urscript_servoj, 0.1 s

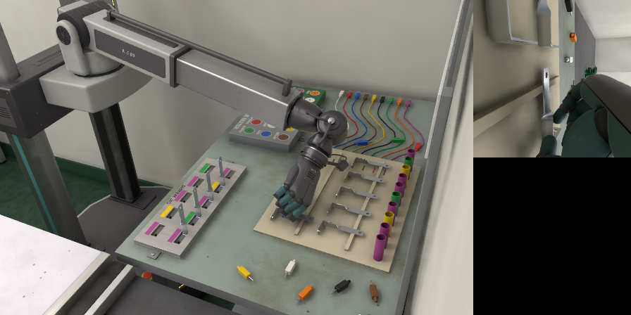R joints 6 79 307 -53 -94 50, 748 -230 814, -63 -28 -73, 40 -92 1, 4, tips 18 31 104, 18 64 105, 6 36 87, -9 31 79, -18 32 70. Torso joints 619. Base. Camera 1052 -941 1517, -41 71 -57, 89 45 -7
servoj([0.1002, 1.3804, 0.307, -0.9231, -1.6411, 0.8647])
rq_move(245)
set_thumb([0.018, 0.031, 0.104])
set_index([0.018, 0.064, 0.105])
set_middle([0.006, 0.036, 0.087])
set_ring([-0.009, 0.031, 0.079])
set_little([-0.018, 0.032, 0.070])
set_torso([0.619])
set_base([0.000, 0.000, 0.0000])

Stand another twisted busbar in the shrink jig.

servoj([0.1002, 1.3747, 0.308, -0.9211, -1.6353, 0.8711])
set_ring([-0.008, 0.032, 0.079])
set_little([-0.017, 0.032, 0.071])
